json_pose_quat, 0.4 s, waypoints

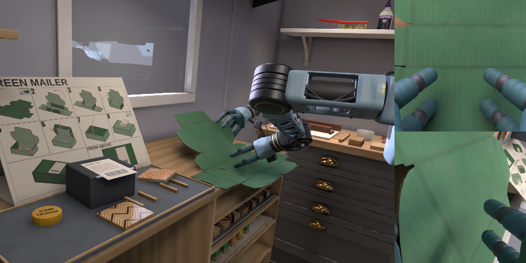R 683 -87 972, 36 81 -46, -15 54 83, 47, tips 19 -32 131, 19 31 131, -19 31 131, -19 -31 131. L 529 33 915, 83 -2 -56, -2 -100 0, 45, tips 19 31 131, 19 -31 131, -19 -33 131, -19 30 130. Base. Camera 74 956 1226, 56 -80 -22, -81 -58 8
{"right": {"position": [0.683, -0.087, 0.972], "rotation": [0.197, 0.022, 0.854, 0.481], "gripper": 0.047, "thumb": [0.019, -0.032, 0.131], "index": [0.019, 0.031, 0.131], "middle": [-0.019, 0.031, 0.131], "ring": [-0.019, -0.031, 0.131]}, "left": {"position": [0.529, 0.033, 0.915], "rotation": [0.004, 0.884, -0.011, 0.468], "gripper": 0.045, "thumb": [0.019, 0.031, 0.131], "index": [0.019, -0.031, 0.131], "middle": [-0.019, -0.033, 0.131], "ring": [-0.019, 0.030, 0.130]}, "base": [0.000, 0.000, 0.000]}

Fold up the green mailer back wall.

{"right": {"position": [0.637, -0.083, 1.009], "rotation": [0.264, -0.275, 0.830, 0.408], "gripper": 0.045, "thumb": [0.019, -0.029, 0.131], "ring": [-0.019, -0.031, 0.132]}, "left": {"position": [0.529, 0.034, 0.903], "rotation": [0.004, 0.887, -0.013, 0.462], "index": [0.019, -0.030, 0.131], "middle": [-0.019, -0.029, 0.131], "ring": [-0.019, 0.032, 0.131]}}
